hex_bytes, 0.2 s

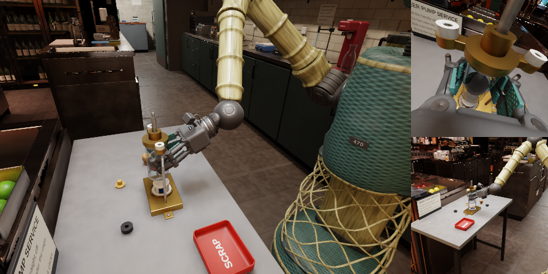R -121 357 523, -84 43 -33, -37 -1 93, 57. Base. Camera 496, 1 48 87, 100 -3 0

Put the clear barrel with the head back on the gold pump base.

7E58007DF800800800943800800800
